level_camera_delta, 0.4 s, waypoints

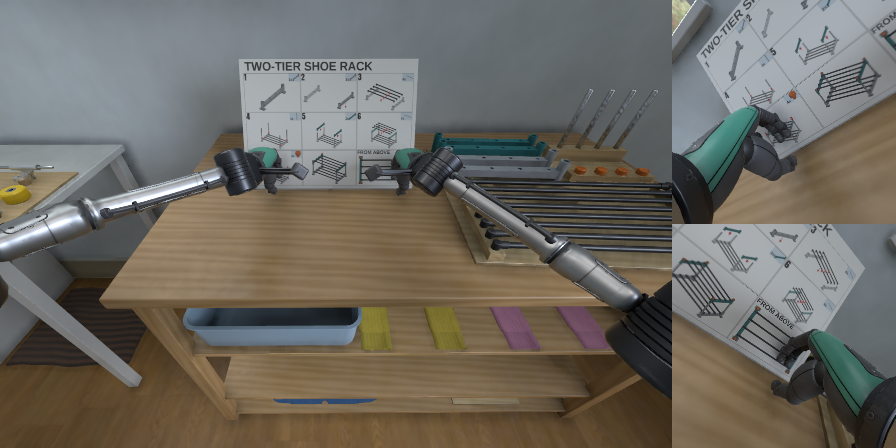R 152 372 581, 1 91 42, -1 -42 91, 30, tips 15 24 124, 24 69 125, 7 69 126, -10 40 66, -22 39 60. L -149 369 582, 1 90 43, 1 43 -90, 30, tips 15 -24 124, 23 -69 125, 7 -69 126, -10 -40 66, -22 -39 59. Base. Head 0 27. Camera 403, 0 66 76, 100 0 0

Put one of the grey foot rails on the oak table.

R500500500500500500501t500500500i500500500m499501499l500500500 L500500500500500500501t500500500i500500500m499499499r500500500l500500500 B503500500
